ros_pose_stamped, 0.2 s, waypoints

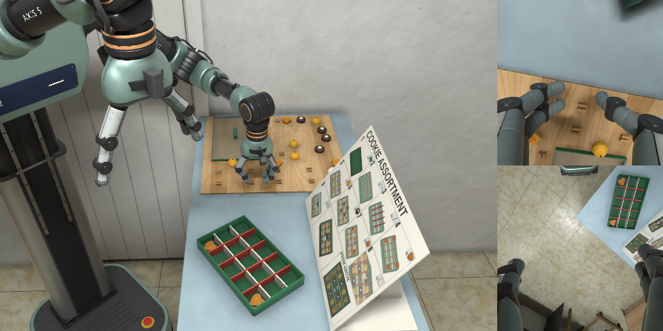R 623 -11 1379, 0 0 -100, 0 100 0, 126, tips 0 -75 146, 12 74 147, -12 74 147. L 398 439 920, 0 0 -100, -57 -82 0, 34, tips 0 26 145, 12 -25 147, -12 -25 146. Base. Camera 1062 -258 1741, -55 55 -63, 71 70 0
right_pose: {position: {x: 0.6232, y: -0.0108, z: 1.3790}, orientation: {x: 0.000, y: -1.000, z: 0.001, w: 0.001}}
right_gripper: {position: 0.1261}
right_thumb: {thumb_x: 0.0000, thumb_y: -0.0749, thumb_z: 0.1456}
right_index: {index_x: 0.0115, index_y: 0.0736, index_z: 0.1467}
right_middle: {middle_x: -0.0115, middle_y: 0.0736, middle_z: 0.1467}
left_pose: {position: {x: 0.3978, y: 0.4393, z: 0.9203}, orientation: {x: -0.954, y: 0.301, z: 0.000, w: 0.000}}
left_gripper: {position: 0.0342}
left_thumb: {thumb_x: 0.0000, thumb_y: 0.0262, thumb_z: 0.1452}
left_index: {index_x: 0.0115, index_y: -0.0253, index_z: 0.1466}
left_middle: {middle_x: -0.0115, middle_y: -0.0248, middle_z: 0.1462}
base: {forward: 0.0000, left: 0.0000, turn_left: 0.000}

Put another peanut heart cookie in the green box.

right_pose: {position: {x: 0.6233, y: -0.0113, z: 1.3790}, orientation: {x: 0.000, y: -1.000, z: 0.001, w: 0.001}}
left_pose: {position: {x: 0.3838, y: 0.4946, z: 0.9208}, orientation: {x: -0.895, y: 0.445, z: 0.001, w: 0.000}}
left_thumb: {thumb_x: 0.0000, thumb_y: 0.0255, thumb_z: 0.1455}
left_index: {index_x: 0.0115, index_y: -0.0247, index_z: 0.1462}
left_middle: {middle_x: -0.0115, middle_y: -0.0251, middle_z: 0.1463}
